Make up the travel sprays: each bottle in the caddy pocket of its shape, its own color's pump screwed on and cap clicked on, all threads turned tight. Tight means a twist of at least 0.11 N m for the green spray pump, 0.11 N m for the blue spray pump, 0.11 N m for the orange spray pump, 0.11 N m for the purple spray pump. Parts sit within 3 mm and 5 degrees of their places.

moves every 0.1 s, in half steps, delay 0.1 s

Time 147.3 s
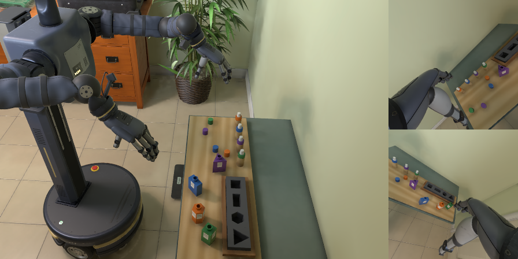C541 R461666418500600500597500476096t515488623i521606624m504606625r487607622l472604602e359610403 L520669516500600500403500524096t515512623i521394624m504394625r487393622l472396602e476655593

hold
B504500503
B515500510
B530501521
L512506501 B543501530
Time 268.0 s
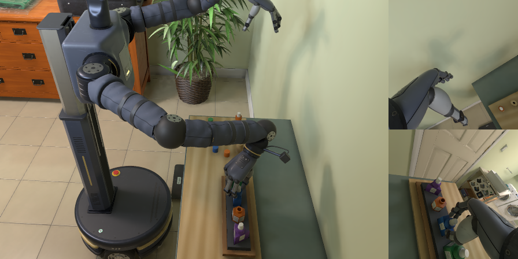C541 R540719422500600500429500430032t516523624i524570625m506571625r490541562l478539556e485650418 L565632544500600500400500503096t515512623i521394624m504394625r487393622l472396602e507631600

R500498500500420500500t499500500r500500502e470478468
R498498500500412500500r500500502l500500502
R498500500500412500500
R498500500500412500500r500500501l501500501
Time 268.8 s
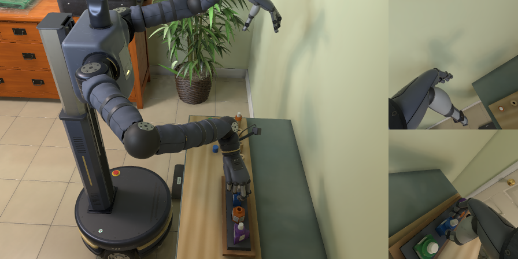C541 R540719423500600500548500412033t515523624i524571625m506571625r490540566l479539559e463644400 L565632544500600500400500503096t515512623i521394624m504394625r487393622l472396602e507631600

R498500498500412500500e428498469
R500500498500412500500
R500498500502414500500
R500500498502422500500
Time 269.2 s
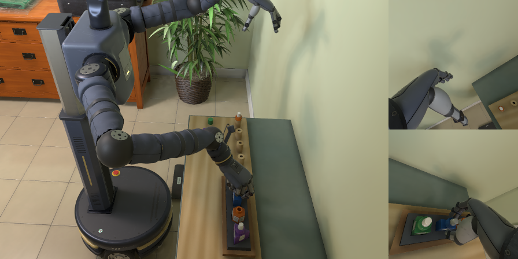C541 R540719423499600499592500462033t515523624i524571625m506571625r490540566l479539559e449645394 L565632544500600500400500503096t515512623i521394624m504394625r487393622l472396602e507631600

R500500498502428500500
R501500496500434500500
R502498498500440500500e496492501
R502498498500442500500
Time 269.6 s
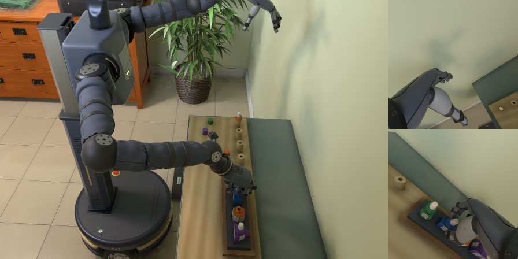C541 R540719422500600500599501515033t515523624i524571625m506571625r490540566l479539559e445644393 L565632544500600500400500503096t515512623i521394624m504394625r487393622l472396602e507631600

R502500498500442500500
R500502500500438500500e515518505 Le500502500
R500500502500436500500e520528506 Le500502500
R500500500500428500500
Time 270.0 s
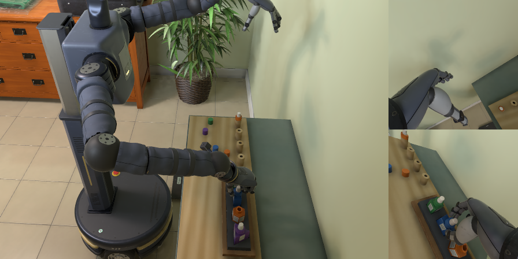C541 R540719422500600499582501557033t515523624i524571625m506571625r490540566l479539559e448648394 L565632544500600500400500503096t515512623i521394624m504394625r487393622l472396602e507631600

R500500500500418500500
R500498502500412500500
R500500502500412500500m500499500
R500500502500424500500t500505500i500496500m500495500
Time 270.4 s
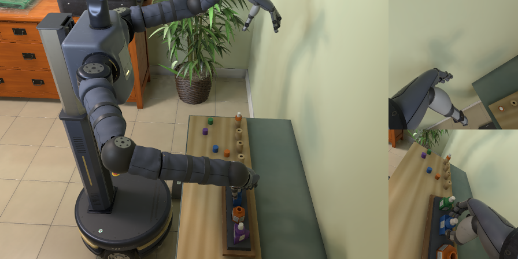C541 R540719422500600500534500594033t515523624i524571625m506571625r490540566l479539559e462652399 L565632544500600500400500503096t515512623i521394624m504394625r487393622l472396602e507631600

R500500500500442500500
R498500500500466500500i500496500m500495500
R498500500498486500500t500504500i500496500m500497500
Rt501503499i499499500m500498499
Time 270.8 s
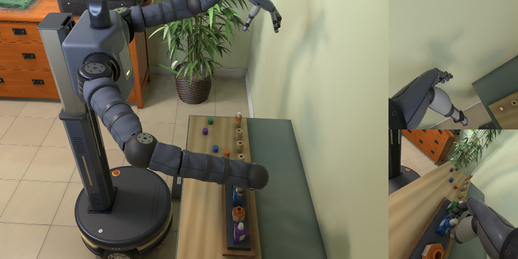C541 R540719422500600500498500600024t515527624i524567625m506566626r490540566l479539559e469653404 L565632544500600500400500503096t515512623i521394624m504394625r487393622l472396602e507631600

Rt502514496i499495499m500493497r500500498l500500498
Rt502518494i499493498m499491496r500500497
R500498500500512500500l501500497
R500498500500528500500i499491498m499491497r500500497
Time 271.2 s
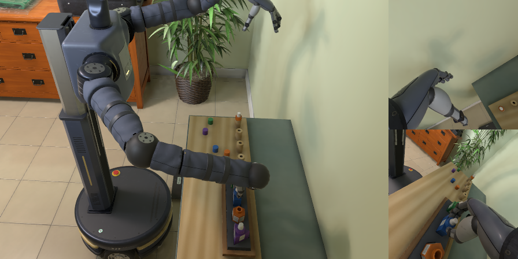C541 R540719422500600499498501600020t515530623i524566625m506565625r490540564l478539558e468653403 L565632544500600500400500503096t515512623i521394624m504394625r487393622l472396602e507631600

R500500498500550500500t501515496m500491497r500500497l501501498
R498500498500572500500l501501498
R498500498500584498500i498491497r500500497l500500498e424480463
R498500500500588498500t502517495l500500498
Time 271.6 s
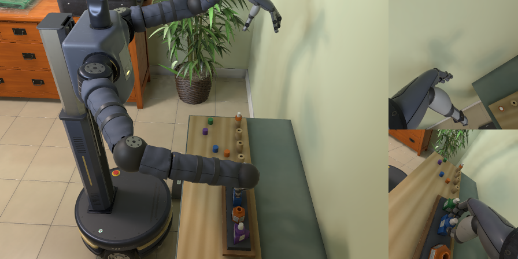C541 R540719422499600499533501594020t514530624i524565625m506564625r490540561l479540555e460652399 L565632544500600500400500503096t515512623i521394624m504394625r487393622l472396602e507631600

R498500500500582500500r500501497l500500498
R498500500500572500500t503515496i499493498m500493498l500501498
R498500500500566498500
R498500500502564498500t503513496i499494498r500501498l500501499
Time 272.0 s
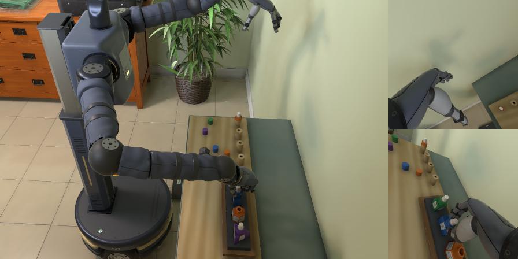C541 R540719422499600499585501553020t514530624i524565625m506564625r490541558l478541552e446648393 L565632544500600500400500503096t515512623i521394624m504394625r487393622l472396602e507631600

R498500502502562500500t502510498i499495499m500495498l500501499
R498500502500562500500t502511497r500501499
R500500502500566500500t502509498r500502499
R500500500500570500500t502510497
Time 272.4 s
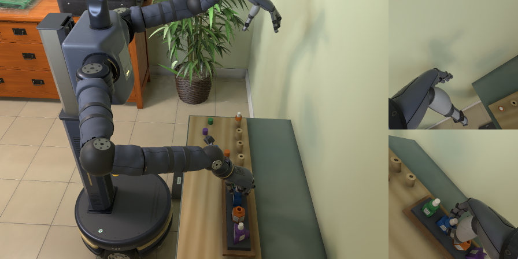C541 R540719422500600500600500508020t514530624i524565625m506564625r490542556l478542551e444648393 L565632544500600500400500503096t515512623i521394624m504394625r487393622l472396602e507632600

R500500500500576500500t502511497
R502500500500582500500t502510497
R502500500500586500500
R500500500500590500500e569500526
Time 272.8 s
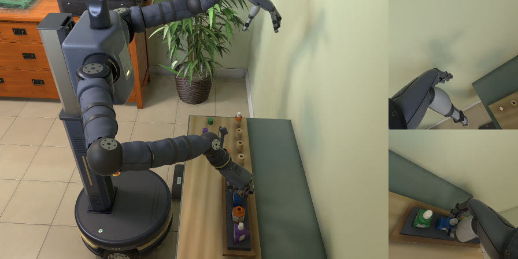C541 R540719422500600500587500452020t515530624i524565625m506564625r490543556l478542551e452650395 L565632544500600500400500503096t515512623i521394624m504394625r487393622l472396602e507632600

R500500502500590500500
R502500502498588500500t502512497i499493498m500494498
R502500500498588502500
R500500500500590502500t502513497
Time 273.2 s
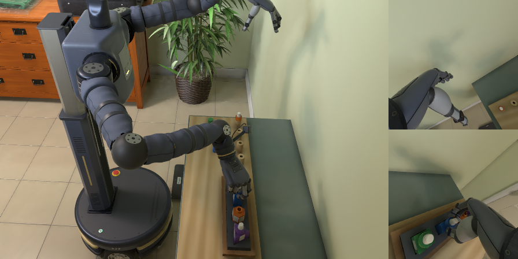C541 R540719422501600499538499408020t515530624i524565625m506564625r490543556l478542551e467651402 L565632544500600500400500503096t515512623i521394624m504394625r487393622l472396602e507631600

R500500502500590502500e563506544
R500500502500588502500
R500500500500588500500t502512497
R500500500500590500500t502509498i499495499m500496499
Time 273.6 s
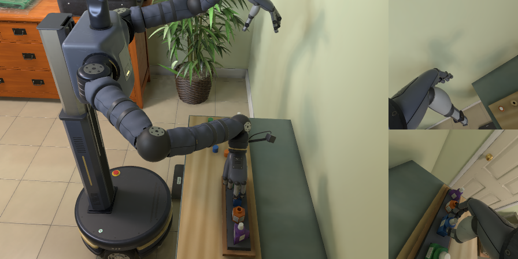C541 R540719422500600499472500404020t514530624i524565625m506564625r490543556l478542551e479654412 L565632544500600500400500503096t515512623i521394624m504394625r487393622l472396602e507632600

R500500500500580502500t501506499i499497499m500497499e542500540
R500500500500562502500e529482530
R500500500500542500500t501504499i499498499m500498499e516480519
R500500500500522498500t500501500i501500500m500499500
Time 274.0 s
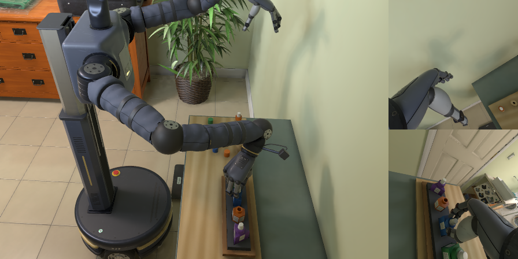C541 R540719422499600499426499433021t514529624i524565625m506564625r490543556l478542551e486652419 L565632544500600500400500503096t515512623i521394624m504394625r487393622l472396602e507631600

R500500500500508500500t500499500i500502500m500501500
Rt500498500i500503500m500503500
R500500500500500500500t501497500i500504500m500504500
Rt501496500m500505500r500499502l500499501
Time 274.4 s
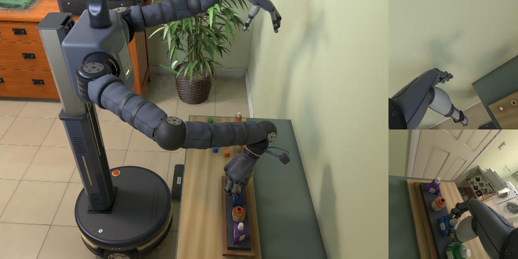C541 R540719422500600499422499438025t514527624i524568625m506566625r490543556l478542551e487652419 L565632544500600500400500503096t515512623i521394624m504394625r487393622l472396602e507631600

Ri500502500r500496504l500500503
Rr500499505l500499503
R500500500502492500500r500499503l501497504
R500498500502474500500r500501505l501498505e489488488
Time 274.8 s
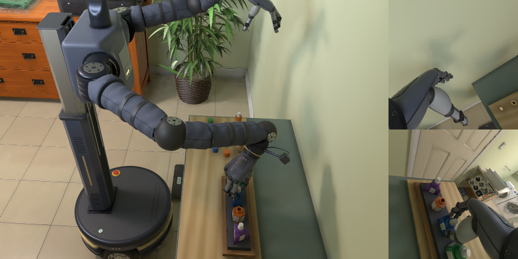C541 R540719422500600499422500437032t514523624i524570625m506571626r490541560l478541554e486652419 L565632544500600500400500503096t515512623i521394624m504394625r487393622l472396602e507631600

R500498498500452500500l500500503
R500498498500432500500l500501503
R498500500500418500500r500500502e463478463
R498500500500414498500
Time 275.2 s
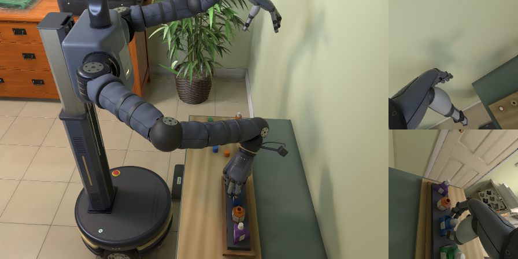C541 R540719422500600500455500411032t514523624i524570625m506571626r490541564l478540558e481648413 L565632544500600500400500503096t515512623i521394624m504394625r487393622l472396602e507631600

R498498500500414500500r500499501l501499501
R498498500500414500500r500499501
R500500500500414500500e442488457 Le500498500
R500500500500414500500
